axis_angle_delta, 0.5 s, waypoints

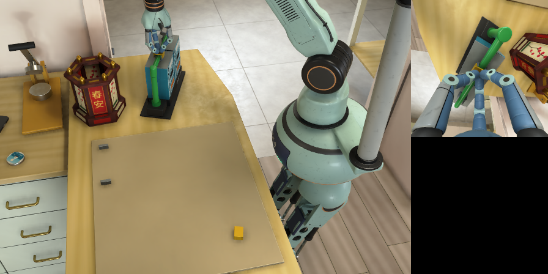R 435 -326 214, -1 0 -100, 94 -35 -1, 2, tips 0 -9 147, 8 5 146, -8 5 146. Base. Camera 524 940 1046, -14 -70 -70, -98 19 1

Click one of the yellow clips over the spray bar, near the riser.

position: 0.0 0.0 -2.1; rotation: 0.49 0.87 -0.01 0.1; gripper: 0.3; thumb: 0.0 0.0 0.0; index: 0.1 0.0 0.0; middle: 0.0 0.0 0.0
base: -0.1 0.1 0.1
